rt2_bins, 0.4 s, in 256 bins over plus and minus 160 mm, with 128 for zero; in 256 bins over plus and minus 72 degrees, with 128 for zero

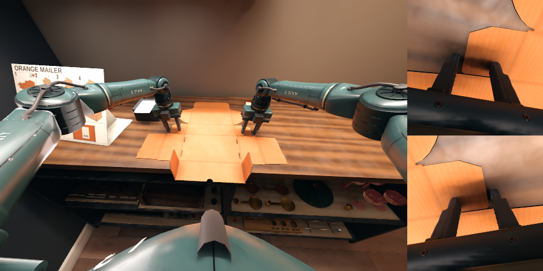R 612 -178 915, 1 10 -100, 0 -100 -10, 44. L 615 171 916, 0 -12 -99, 1 -99 12, 44. Base. Head 3 42. Camera 112 4 1330, 74 4 -67, 5 -100 0

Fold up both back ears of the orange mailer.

0 128 136 128 128 128 128 154 128 120 128 128 128 128 153 128 128 128 128 128
